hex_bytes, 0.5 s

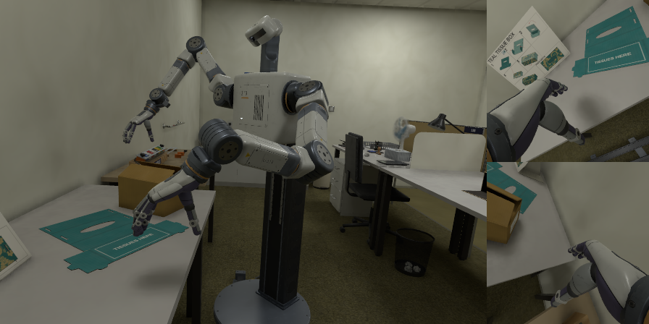R -465 182 1405, 0 100 0, -72 0 -70, 96, tips 15 -12 123, 21 106 124, 4 106 125, -13 107 122, -28 104 102. L -146 267 619, 0 100 1, 100 0 -3, 96, tips 15 12 123, 21 -106 124, 4 -106 125, -13 -107 122, -28 -104 102. Base. Camera 394, 1 18 98, 100 -5 0

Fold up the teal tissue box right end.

800800800800800800000800800800800800800800800800800800800800800800800800800800800800000800800800800800800800800800800800800800800800A7BA714E8
